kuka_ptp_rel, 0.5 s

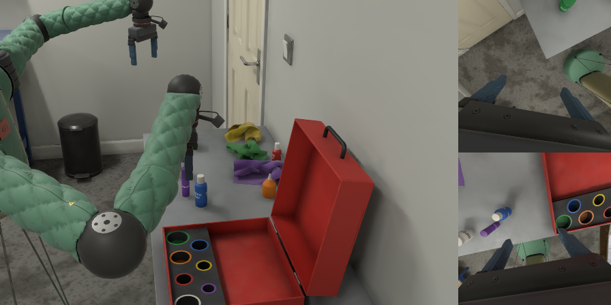R joints 82 49 -73 123 -89 102 -106, 628 -165 187, 0 0 -100, 0 -100 0, 93. L joints 101 89 -82 122 101 -106 -5, 538 542 283, 0 0 -100, -64 -77 0, 110. Torso joints 605. Base. Camera 532 -1376 831, 15 88 -45, 99 -17 1

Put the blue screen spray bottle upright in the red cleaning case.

R: PTP_REL {A1 -1.72, A2 -8.56, A3 -2.72, A4 -5.93, A5 -4.56, A6 -1.26, A7 2.07}
R: GRIP(62.0)
L: PTP_REL {A1 0.04, A2 0.02, A3 0.04, A4 0.13, A5 0.03, A6 -0.04, A7 0.11}
